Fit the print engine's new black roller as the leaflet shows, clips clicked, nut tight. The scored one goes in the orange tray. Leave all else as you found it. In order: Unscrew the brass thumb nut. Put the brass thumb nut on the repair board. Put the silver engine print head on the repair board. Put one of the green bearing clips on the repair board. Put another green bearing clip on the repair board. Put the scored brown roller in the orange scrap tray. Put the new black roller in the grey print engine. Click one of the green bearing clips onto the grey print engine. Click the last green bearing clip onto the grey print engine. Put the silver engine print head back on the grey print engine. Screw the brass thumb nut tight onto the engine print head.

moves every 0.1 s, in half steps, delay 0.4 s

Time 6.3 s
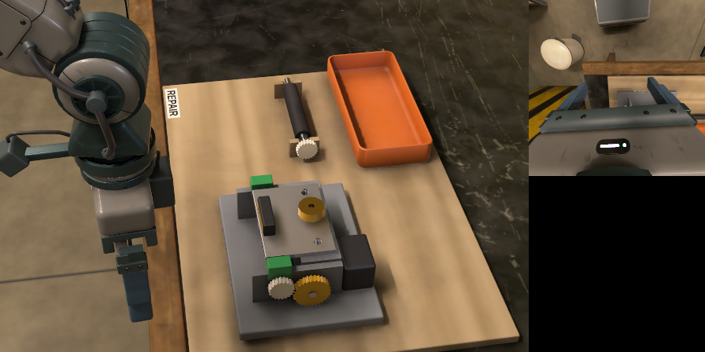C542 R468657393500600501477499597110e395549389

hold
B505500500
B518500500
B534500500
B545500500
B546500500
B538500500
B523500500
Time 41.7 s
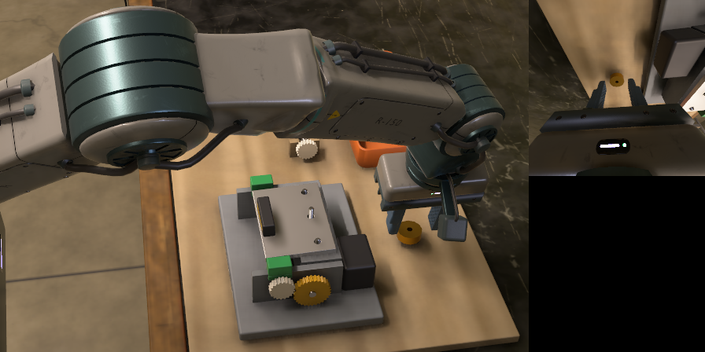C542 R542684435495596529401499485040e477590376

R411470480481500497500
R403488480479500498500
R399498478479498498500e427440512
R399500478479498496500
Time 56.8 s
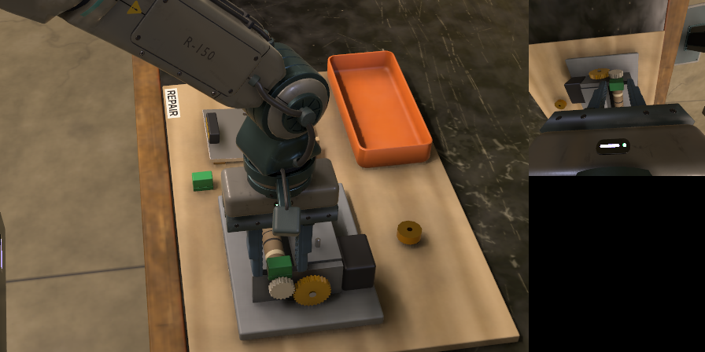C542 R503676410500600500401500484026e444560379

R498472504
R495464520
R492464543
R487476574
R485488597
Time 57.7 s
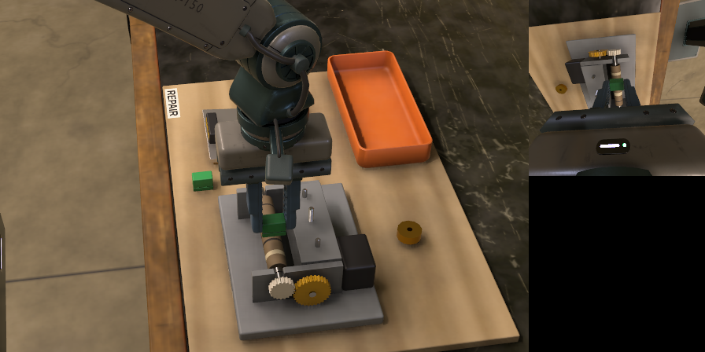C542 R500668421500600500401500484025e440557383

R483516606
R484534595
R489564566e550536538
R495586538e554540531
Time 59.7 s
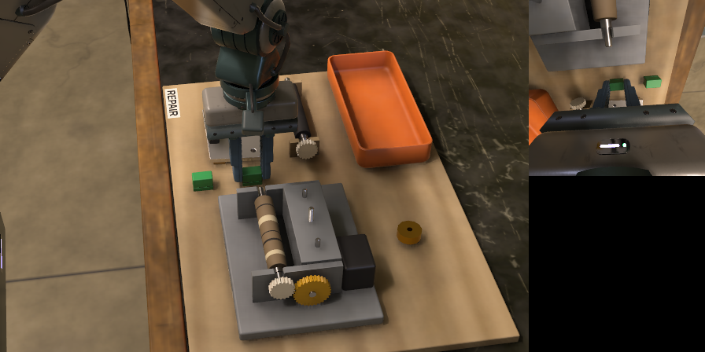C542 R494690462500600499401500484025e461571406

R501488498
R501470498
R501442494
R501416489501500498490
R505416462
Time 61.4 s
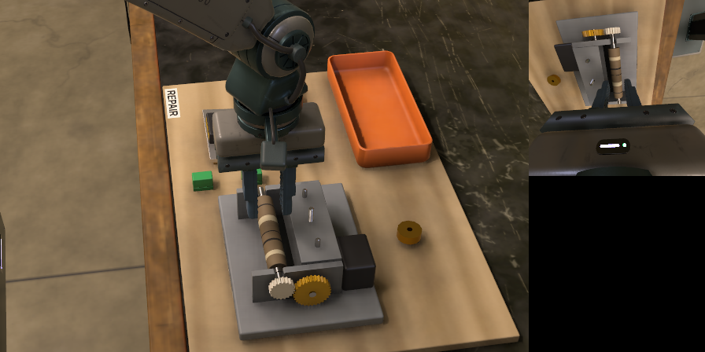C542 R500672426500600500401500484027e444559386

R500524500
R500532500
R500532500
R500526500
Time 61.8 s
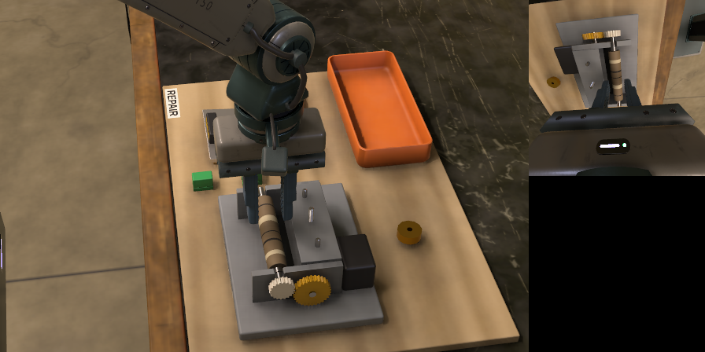C542 R500673426500600500401500484027e444559386

R500520500
R500512500
hold
hold
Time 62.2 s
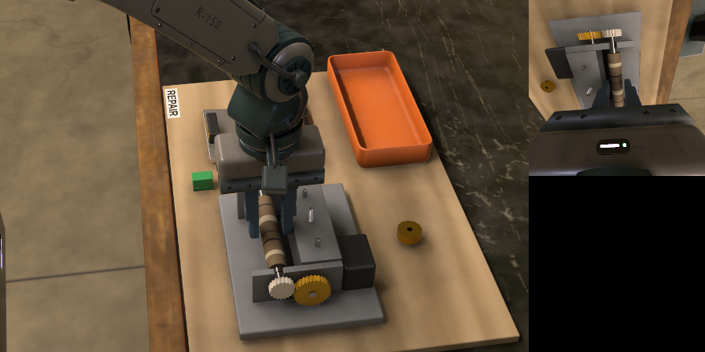C542 R500679426500600500401500484027e448561386

R500500500500500500473
hold
hold
hold
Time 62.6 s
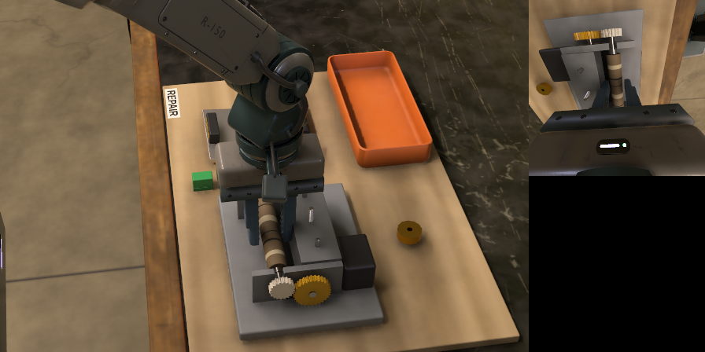C542 R500681426500600500401500484027e450562387

R500496500
R500482500
R500466500e482490491
R501452503
R506446510
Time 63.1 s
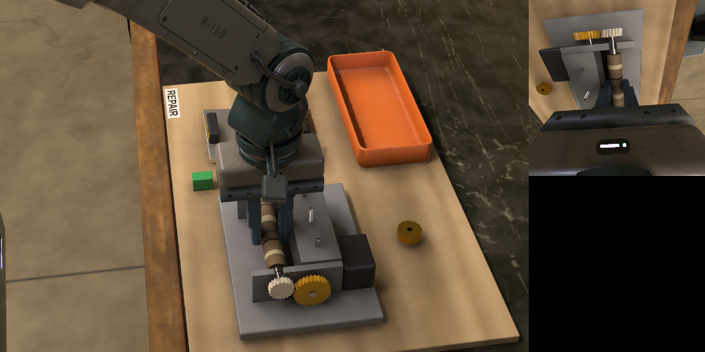C542 R500681426500600500401500484021e450562387

R523450538
R540462567
R551482586
R555494592
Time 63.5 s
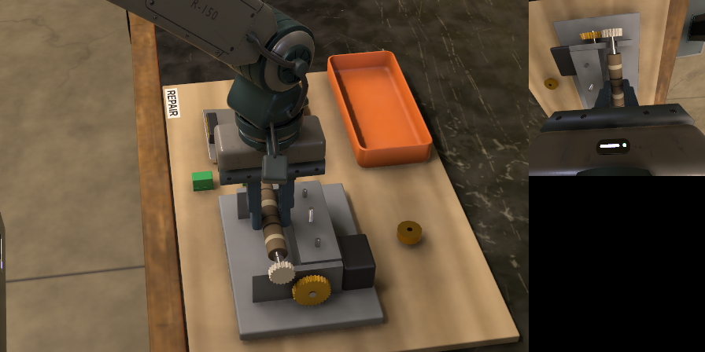C542 R500674426500600500401500484021e446560385

R555498592
R555500590
R555500590501502498500
R555500592
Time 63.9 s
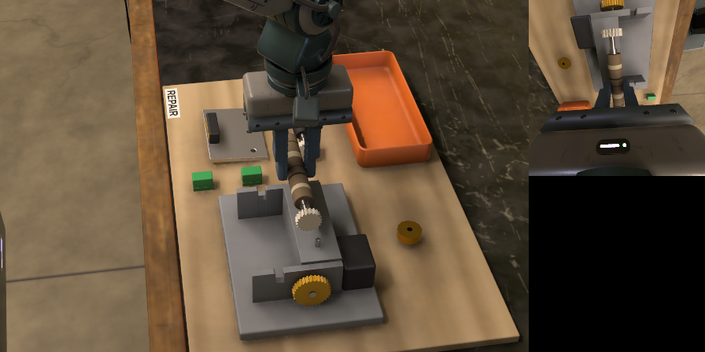C542 R509667440499600499401499484021e451562390

R555498592
R553500591
R554502589
R554506589
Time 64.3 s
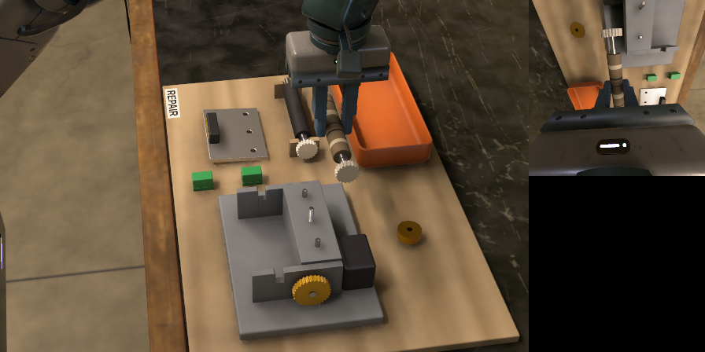C542 R520667460500600499401499485021e463572400

R547524580
R539542564
R523546538
R511538514
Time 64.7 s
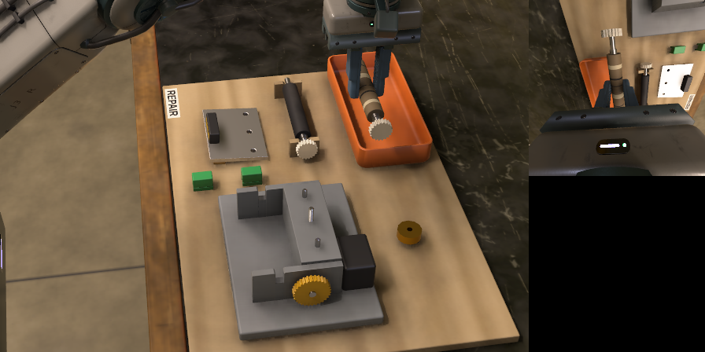C542 R532667479500600499401499485021e473586415

R504520502
hold
hold
hold
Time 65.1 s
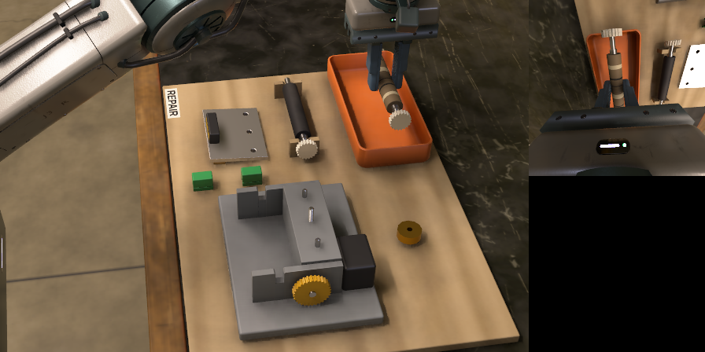C542 R538676491500600499401500484021e478601428

R496506512
R493516523
R493536528
R496548521
R497548510
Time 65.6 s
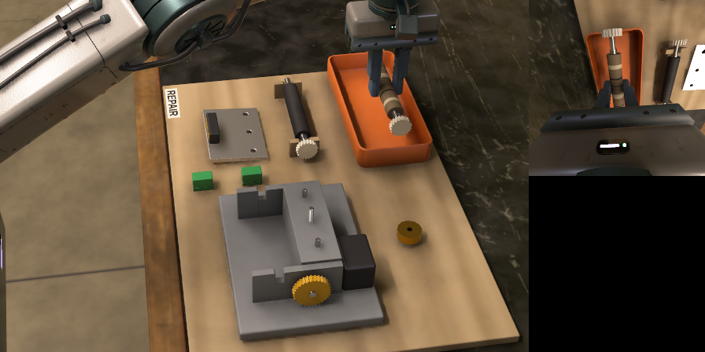C542 R539677491500600500401500485021e478602429

R498538504
R500526500
R500516500
R500506500
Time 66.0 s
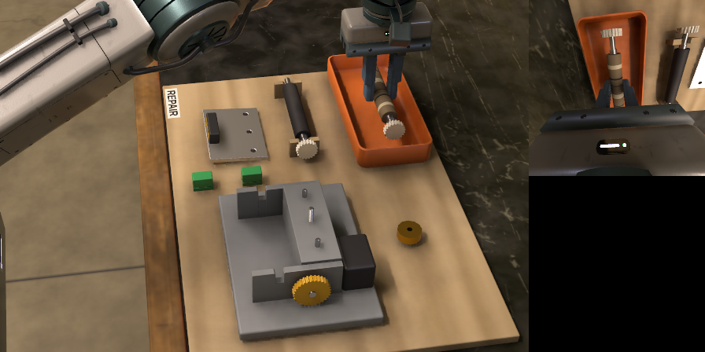C542 R538682495500600499401500485021e479607433

R500504500502500501500
hold
hold
R500500500500500500500
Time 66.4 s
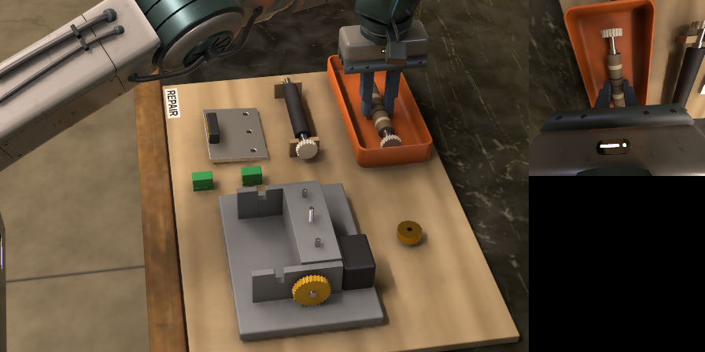C542 R537690496500600499401500485021e479610434

hold
hold
hold
hold
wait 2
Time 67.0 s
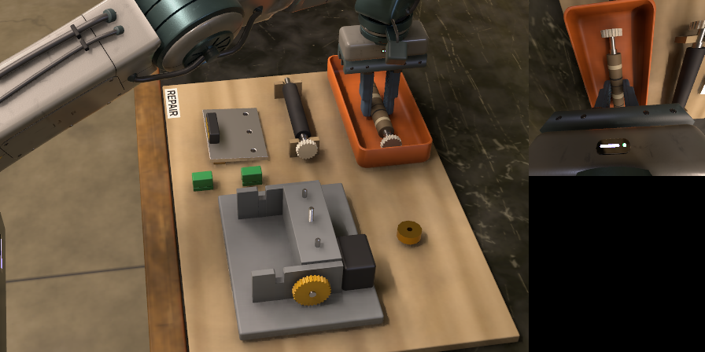C542 R537690496500600499401500485021e479610434

hold
R500500500500500500512
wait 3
R500496500
R501482498502500501500
R495466497
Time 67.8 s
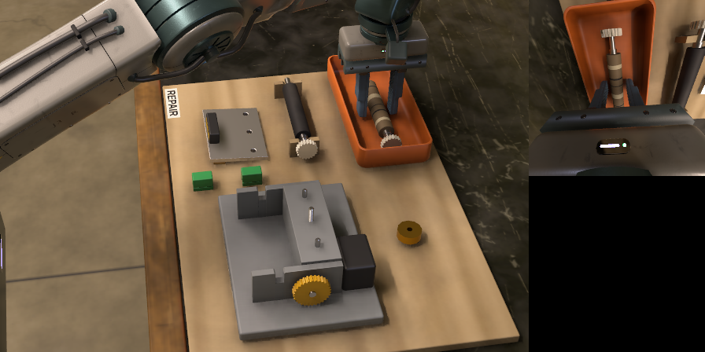C542 R537690496500600499401500485033e479610434

R478448496
R454442493
R427454490
R406478487
R401494488502498501500
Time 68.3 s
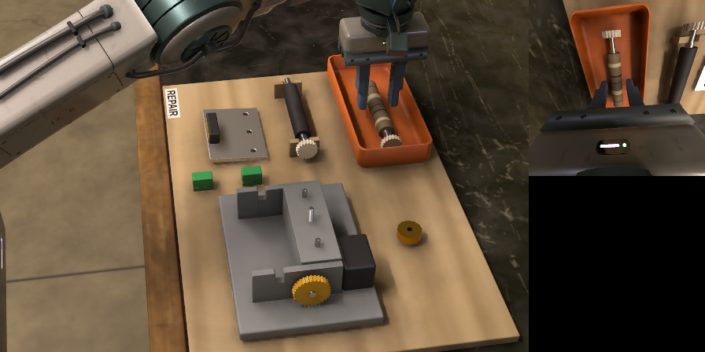C542 R537685496500600500401500485033e479608433

R410500488
R436506490
R462510495
R485510499
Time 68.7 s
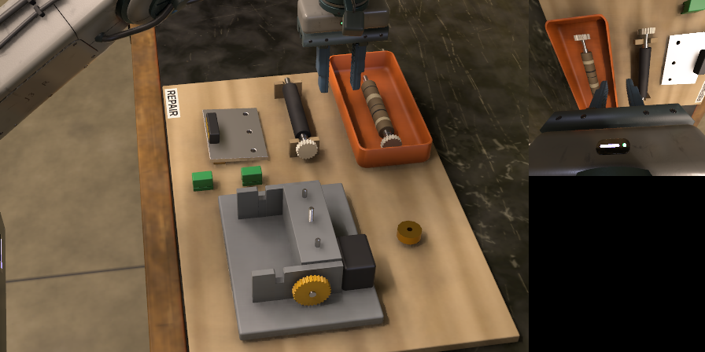C542 R521678493500600500401500485033e473592427

hold
hold
R501500498
R501510498
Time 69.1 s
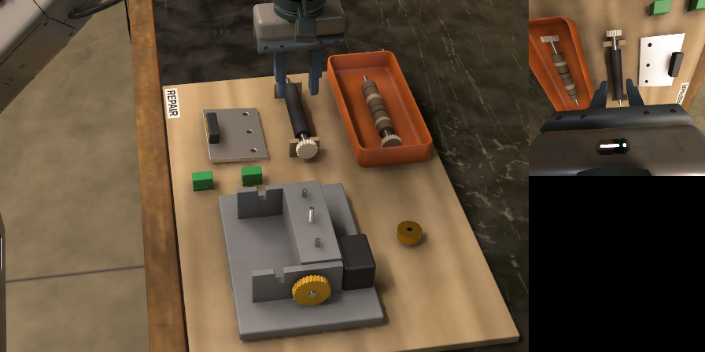C542 R509679492500600501401500484033e467583424

R501522498
R501532498
R501534498498500499500
R500530500
R499522502
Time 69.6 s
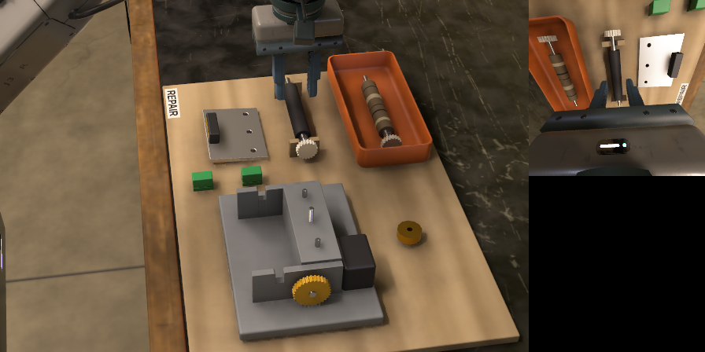C542 R509680492500600501401500484033e467583424

R500510500
hold
hold
R500500500500500500467
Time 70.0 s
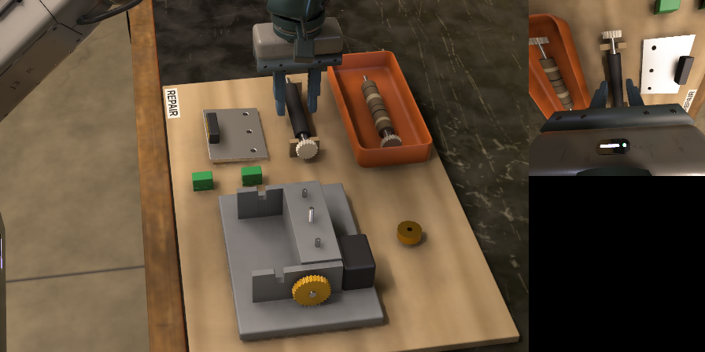C542 R509687491500600500401500484033e469586425

hold
hold
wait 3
R500496500
R500480500
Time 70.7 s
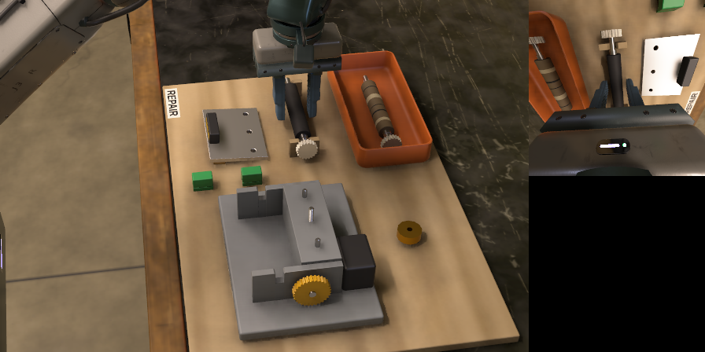C542 R509688492500600500401500484033e469587426

R499458497
R498432495
R498416486e482466473
R496420460
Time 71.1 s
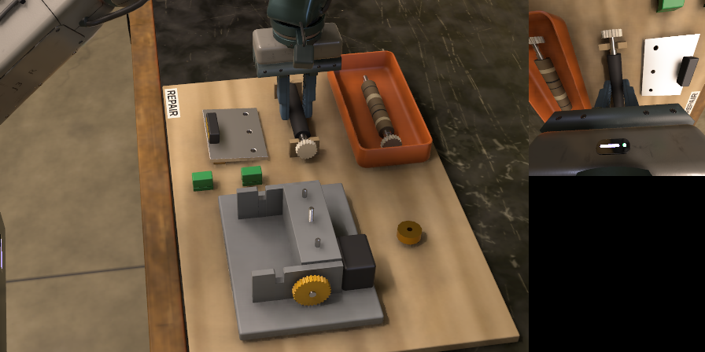C542 R509688492500600500401500484021e469587426

R492436427
R488464404
R486486394
R486500390
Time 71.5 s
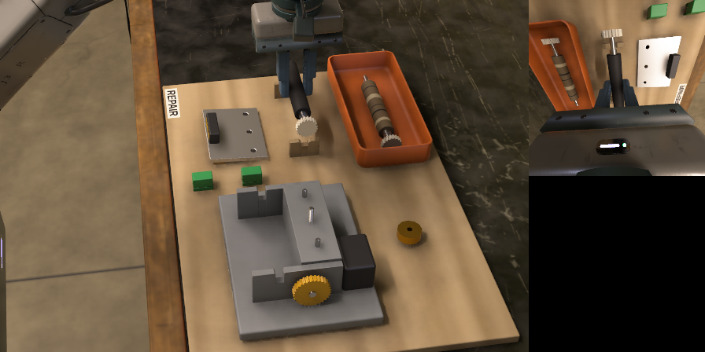C542 R508676490500600500401500484021e466581422

R484498389
R484498389
R486498390
R486500390
